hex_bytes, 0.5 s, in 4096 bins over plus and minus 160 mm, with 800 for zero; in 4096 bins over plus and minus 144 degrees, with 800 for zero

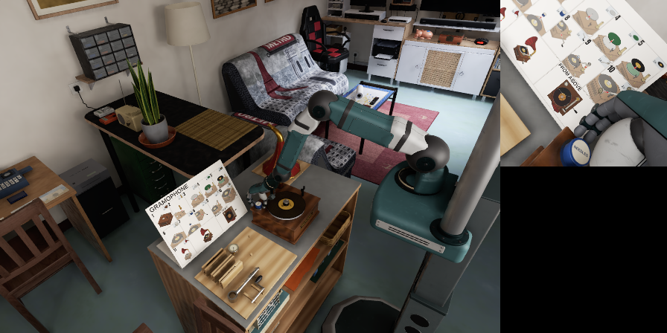R -37 985 1005, 0 100 0, -88 0 47, 40, tips 15 19 124, 24 73 125, 6 75 125. Base. Camera 1107, -4 60 80, 100 7 0

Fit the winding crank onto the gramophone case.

8028027758008008009608008008008008008008017E9806800800800
